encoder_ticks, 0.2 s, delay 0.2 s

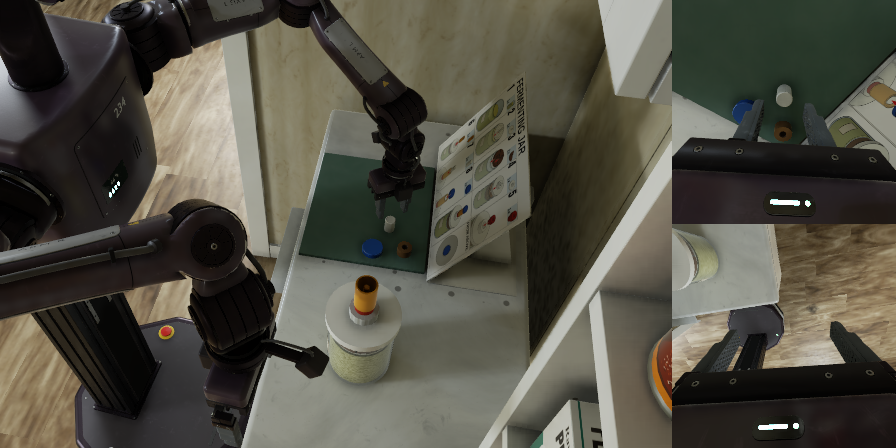R joints 155 45 -143 108 -80 39 136, 445 -295 366, 0 0 -100, 0 -100 0, 110. L joints 97 39 -124 78 -63 11 -106, 549 289 80, 0 0 -100, 83 56 0, 47. Torso joints 819. Base. Camera 607 -571 1095, -13 61 -78, 97 24 2
3815,2564,426,3276,1141,2488,3591,110,3157,2496,639,2934,1336,2179,838,47,819,0,0,2048

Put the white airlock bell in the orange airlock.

3815,2563,426,3275,1141,2488,3591,110,3145,2492,637,2924,1345,2176,836,47,819,0,0,2048
